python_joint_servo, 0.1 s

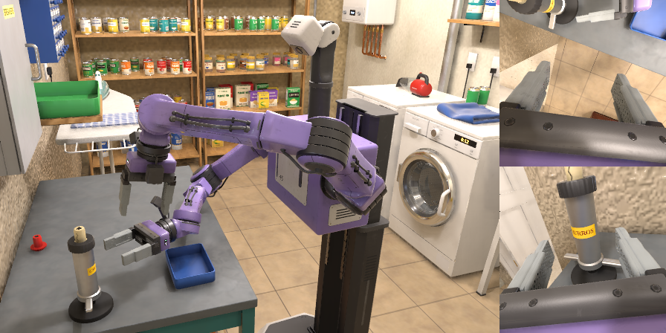R joints 50 20 109 96 -45 54 66, 634 60 129, 93 37 0, 37 -93 0, 80. L joints 136 30 58 82 93 98 -75, 573 159 285, 20 -4 -98, -98 -6 -20, 80. Torso joints 628. Base. Camera 679 1002 720, -36 -85 -38, -92 38 1
right.servo_j([0.870, 0.345, 1.911, 1.679, -0.781, 0.937, 1.160])
right.gripper.move(0.080)
left.servo_j([2.373, 0.521, 1.013, 1.429, 1.624, 1.703, -1.309])
left.gripper.move(0.080)
torso.move(0.628)
base.move(0.000, 0.000, 0.000)

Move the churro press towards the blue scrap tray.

right.servo_j([0.880, 0.318, 1.913, 1.621, -0.781, 0.904, 1.184])
left.servo_j([2.373, 0.521, 1.013, 1.427, 1.624, 1.703, -1.308])
